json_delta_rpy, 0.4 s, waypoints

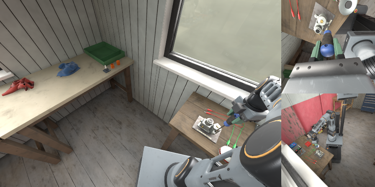R 333 -194 1040, 0 0 -100, -99 -17 0, 31. Base. Head 12 49. Camera 16 183 1476, 64 14 -75, 21 -98 0

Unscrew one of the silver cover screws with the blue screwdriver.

{"arm": {"position": {"x": -0.3, "y": 0.6, "z": 7.3}, "rotation": {"roll": 0.6, "pitch": -0.3, "yaw": -18.0}, "grip": 0.23}, "base": {"forward": 0.1, "left": 0.0, "turn_left": 0.0}}
